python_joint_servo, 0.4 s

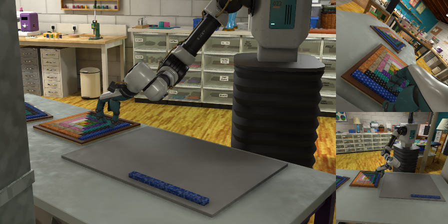R joints 3 38 91 -7 -113 110, 299 -579 893, -9 -17 -98, -49 -85 19, 29, tips 15 24 125, 24 68 126, 6 68 126, -10 42 60, -21 39 55. Torso joints 399. Base. Camera 1633 -178 1316, -95 -14 -27, -15 99 0
arm.servo_j([0.044, 0.669, 1.587, -0.114, -1.981, 1.916])
arm.gripper.move(0.029)
arm.move_thumb(0.015, 0.024, 0.125)
arm.move_index(0.024, 0.068, 0.126)
arm.move_middle(0.006, 0.068, 0.126)
arm.move_ring(-0.010, 0.042, 0.060)
arm.move_little(-0.021, 0.039, 0.055)
torso.move(0.399)
base.move(0.000, 0.000, 0.000)

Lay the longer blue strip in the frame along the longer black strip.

arm.servo_j([0.186, 0.491, 1.564, -0.337, -1.866, 1.608])
arm.gripper.move(0.027)
arm.move_thumb(0.015, 0.026, 0.125)
arm.move_index(0.025, 0.068, 0.126)
arm.move_middle(0.006, 0.067, 0.126)
arm.move_ring(-0.010, 0.042, 0.064)
arm.move_little(-0.021, 0.039, 0.058)
